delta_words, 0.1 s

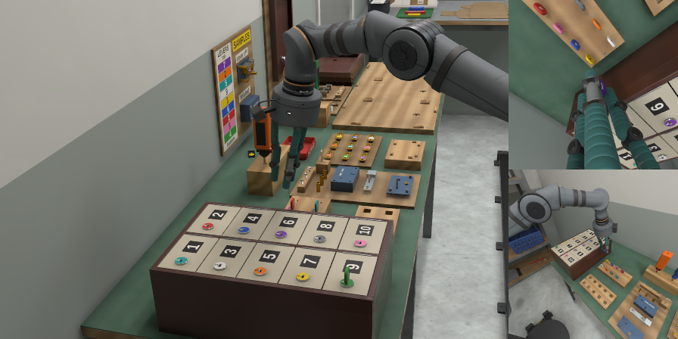R 28 582 1233, -18 98 5, 93 19 -31, 27. Base. Camera 755, -3 41 91, 100 6 0

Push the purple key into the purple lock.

R left 9 up 9 near 62 tipaway 0 close 3 B500500500
